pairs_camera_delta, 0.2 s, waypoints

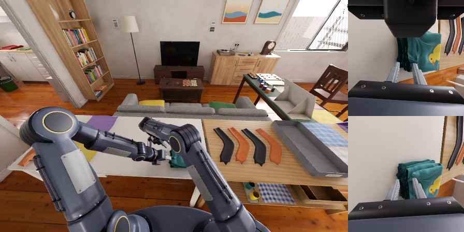R -38 194 776, 52 66 54, 85 -37 -38, 32. L -43 259 703, 54 42 73, 84 -30 -44, 32. Base. Camera 1595, 0 -75 -66

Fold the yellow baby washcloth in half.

R: position x=-6 y=-9 z=-4 | L: position x=-9 y=-7 z=-5 | base forward=+0 left=+0 turn_left=+0.0
